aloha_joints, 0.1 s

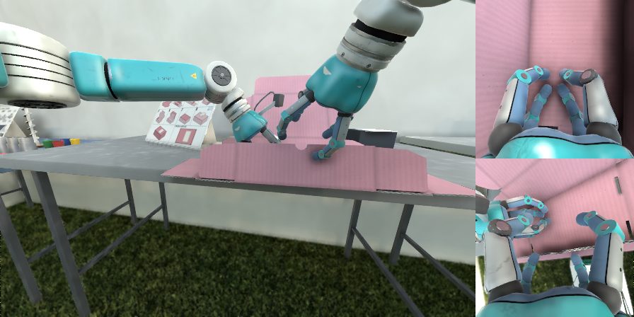R joints 87 46 -61 123 -124 84 71, 486 -56 90, 59 27 -76, -70 -31 -65, 81, tips 0 -47 123, 47 0 123, 0 48 123, -46 0 123. L joints 85 38 -66 81 -79 59 -78, 552 1 19, 6 -59 -80, -70 -60 39, 21, tips 0 18 123, 19 0 123, 0 -16 122, -14 0 122. Torso joints 261. Base. Head 10 14. Camera 170 17 118, 95 17 -25, 18 -98 0
[1.482, 0.655, -1.155, 1.415, -1.386, 1.037, -1.360, 0.17, 0.000, 0.018, 0.123, 0.019, 0.000, 0.123, 0.000, -0.016, 0.122, -0.014, 0.000, 0.122, 1.516, 0.802, -1.064, 2.153, -2.164, 1.468, 1.232, 0.64, 0.000, -0.047, 0.123, 0.047, 0.000, 0.123, 0.000, 0.048, 0.123, -0.046, 0.000, 0.123, 0.261, 0.000, 0.000, 0.000, 0.179, 0.251]

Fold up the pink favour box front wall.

[1.464, 0.645, -1.167, 1.405, -1.388, 1.036, -1.369, 0.32, 0.000, 0.018, 0.123, 0.019, 0.000, 0.123, 0.000, -0.036, 0.128, -0.043, 0.000, 0.128, 1.491, 0.826, -1.068, 2.110, -2.173, 1.423, 1.170, 0.56, 0.000, -0.047, 0.123, 0.047, 0.000, 0.123, 0.000, 0.037, 0.123, -0.046, 0.000, 0.123, 0.260, 0.000, 0.000, 0.000, 0.178, 0.251]
